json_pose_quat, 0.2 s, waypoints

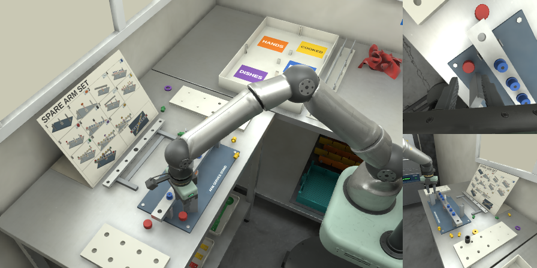R 537 347 94, 0 0 -100, 86 -51 0, 37. Camera 181 891 1089, 32 -60 -73, -88 -48 0
{"arm": {"position": [0.537, 0.347, 0.094], "rotation": [0.001, -0.869, -0.495, 0.002], "gripper": 0.037}}

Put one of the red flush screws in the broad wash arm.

{"arm": {"position": [0.535, 0.351, 0.066], "rotation": [-0.001, -0.868, -0.497, -0.002]}}
